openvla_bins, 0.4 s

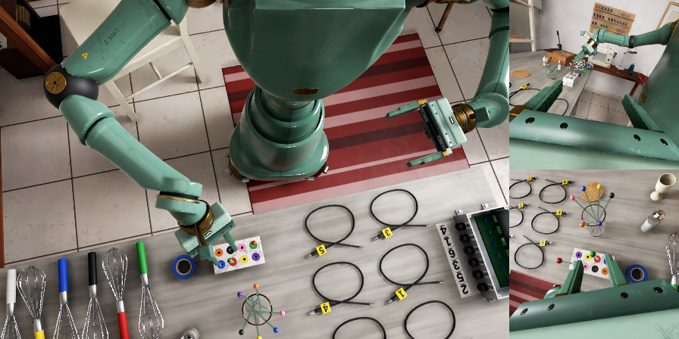R -69 186 764, 33 66 67, -80 57 -17, 40. L 337 -71 777, -95 32 -3, -32 -93 21, 110. Camera 956, 2 -26 -97

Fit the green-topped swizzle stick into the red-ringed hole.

121 105 87 128 128 128 140 128 128 128 128 128 128 255
